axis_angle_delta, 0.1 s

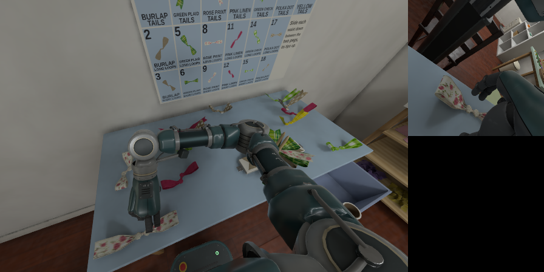R 282 90 931, 1 20 -98, -100 8 0, 63, tips 15 8 125, 24 85 126, 6 85 126, -10 40 66, -21 39 59. Base. Head -17 49. Camera 128 -25 1407, 63 -19 -75, -30 -96 0

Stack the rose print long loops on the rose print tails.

position: -2.1 6.5 -0.3; rotation: -0.16 -0.02 0.99 6.6; gripper: 6.3; thumb: 0.0 -0.1 0.0; index: 0.0 0.0 0.0; middle: 0.0 0.0 0.0; ring: 0.0 0.0 0.0; little: 0.1 0.0 -0.1
base: 0.0 0.0 0.0
